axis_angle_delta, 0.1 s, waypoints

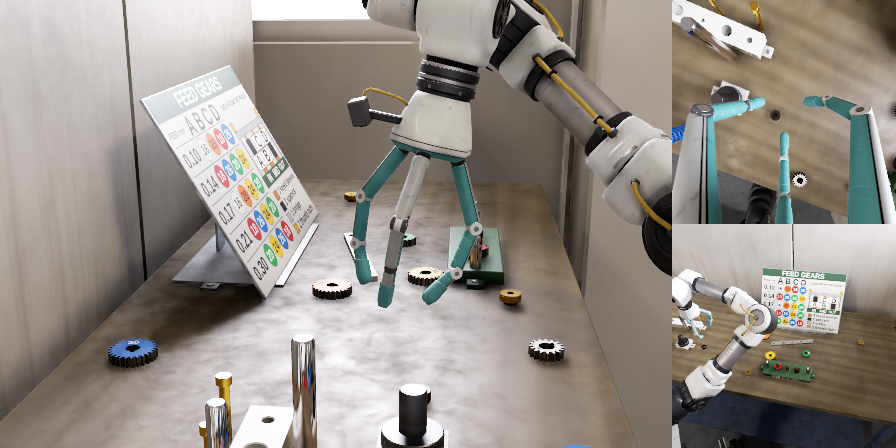R 450 -347 1013, 24 -9 -97, -79 -59 -14, 67, tips 0 -40 199, 35 20 199, -34 20 199. Base. Camera 1004 273 1324, -59 -76 -28, -79 61 -1

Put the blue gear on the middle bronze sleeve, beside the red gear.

position: 8.2 -11.5 -0.2; rotation: 0.16 -0.21 -0.96 46.2; gripper: 6.7; thumb: 0.0 0.0 0.0; index: 0.0 0.0 0.0; middle: 0.0 0.0 0.0
base: 0.0 0.0 0.0
